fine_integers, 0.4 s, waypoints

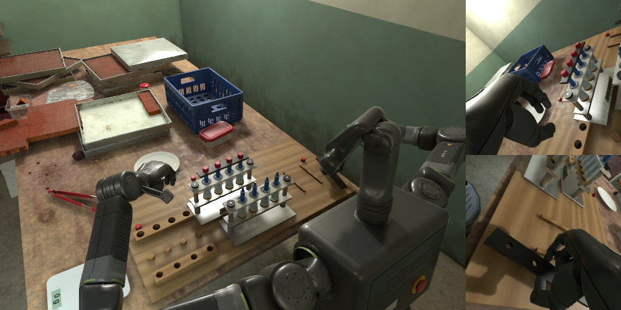R 451 -383 44, 0 -1 -100, 25 97 0, 13, tips 18 27 106, 18 66 108, 6 44 64, -10 41 57, -22 41 52. L 503 299 272, 23 -25 -94, -62 70 -34, 22, tips 15 -28 124, 24 -65 125, 6 -66 125, -10 -40 66, -22 -39 60. Base. Camera -122 467 886, 66 -42 -62, -53 -85 1
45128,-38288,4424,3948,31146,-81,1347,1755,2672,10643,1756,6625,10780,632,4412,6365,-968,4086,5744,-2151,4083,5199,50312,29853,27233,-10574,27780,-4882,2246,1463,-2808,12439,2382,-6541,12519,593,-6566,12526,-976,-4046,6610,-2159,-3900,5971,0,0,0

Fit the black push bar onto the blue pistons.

44887,-31176,11972,7640,30516,3,0,1786,3134,10482,1859,5927,10480,632,4486,6245,-1049,4152,5683,-2111,4062,5203,50266,29881,27235,-10578,27779,-4888,2238,1479,-2816,12440,2346,-6591,12493,591,-6561,12529,-980,-4045,6621,-2144,-3909,5971,-6,-11,4
